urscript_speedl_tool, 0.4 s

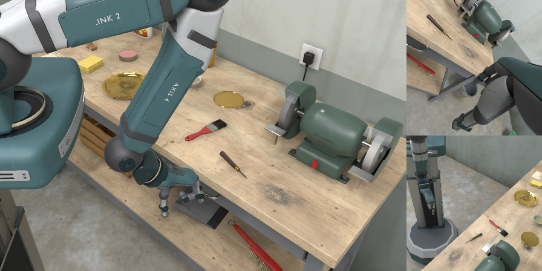R -23 723 648, 10 99 -7, 89 -5 45, 52, tips 15 1 125, 15 92 126, 6 44 74. Camera 856, 2 62 78, 100 -3 0

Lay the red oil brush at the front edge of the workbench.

speedl(in_tool([0.116, 0.075, -0.003, -0.20, -0.19, -0.66]), a=5)
rq_move(129)
set_thumb([0.000, 0.014, -0.003])
set_index([-0.002, -0.012, -0.005])
set_middle([0.000, 0.000, 0.000])
